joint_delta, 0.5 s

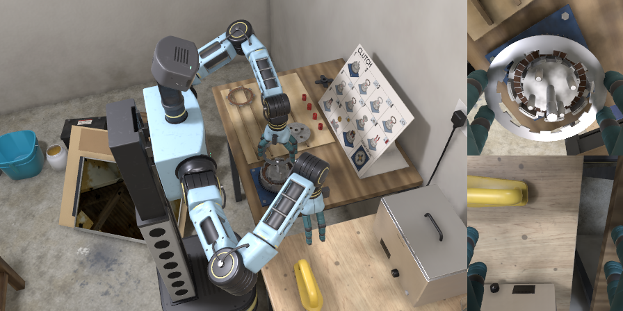R joints -6 93 33 123 -72 110 127, 340 -361 251, 0 0 -100, 0 100 0, 112, tips 19 -66 131, 19 66 131, -19 66 131, -19 -66 131. L joints 111 16 -103 109 -73 78 59, 359 -14 143, 0 1 -100, 87 -50 -1, 98, tips 19 58 132, 19 -57 132, -19 -56 132, -19 57 132. Torso joints 702. Base. Camera 70 -996 1335, 9 64 -76, 97 -23 -8

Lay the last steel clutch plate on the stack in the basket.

R500499500501500500500500t500500500i500500500m500500500r500500500 L473437470473472452531485t500499501i500504501m500503501r500495502 B500500500
